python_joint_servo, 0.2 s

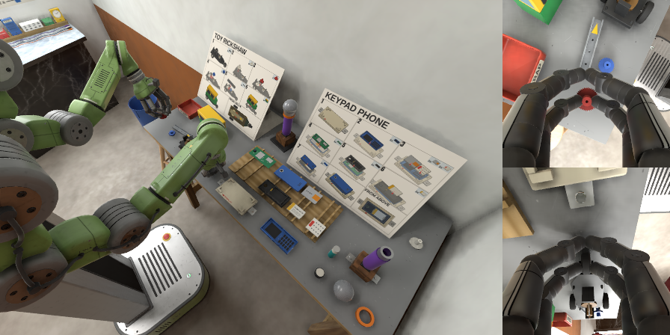R joints -14 -27 69 62 155 124 -25, 439 -31 26, 0 31 -95, -100 1 0, 0, tips 18 -7 146, 18 6 146, -18 11 146, -18 -13 147. L joints 33 -32 74 71 148 146 128, 424 292 86, 21 -37 -91, -88 -48 0, 0, tips 18 5 146, 18 -8 146, -18 -11 146, -18 14 145. Torso joints 686. Base. Camera 255 -529 721, 35 47 -81, 79 -61 -1
right.servo_j([-0.239, -0.472, 1.209, 1.090, 2.704, 2.156, -0.438])
right.gripper.move(0.000)
right.move_thumb(0.018, -0.007, 0.146)
right.move_index(0.018, 0.006, 0.146)
right.move_middle(-0.018, 0.011, 0.146)
right.move_ring(-0.018, -0.013, 0.147)
left.servo_j([0.573, -0.557, 1.291, 1.234, 2.590, 2.554, 2.229])
left.gripper.move(0.000)
left.move_thumb(0.018, 0.005, 0.146)
left.move_index(0.018, -0.008, 0.146)
left.move_middle(-0.018, -0.011, 0.146)
left.move_ring(-0.018, 0.014, 0.145)
torso.move(0.686)
base.move(0.000, 0.000, 0.000)

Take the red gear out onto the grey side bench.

right.servo_j([-0.241, -0.470, 1.207, 1.088, 2.702, 2.154, -0.436])
right.move_thumb(0.018, -0.004, 0.145)
right.move_index(0.018, 0.003, 0.144)
right.move_middle(-0.018, 0.005, 0.144)
right.move_ring(-0.018, -0.007, 0.145)
left.servo_j([0.653, -0.494, 1.189, 1.227, 2.647, 2.470, 2.271])
left.move_thumb(0.018, 0.003, 0.145)
left.move_index(0.018, -0.005, 0.144)
left.move_middle(-0.018, -0.009, 0.145)
left.move_ring(-0.018, 0.012, 0.145)
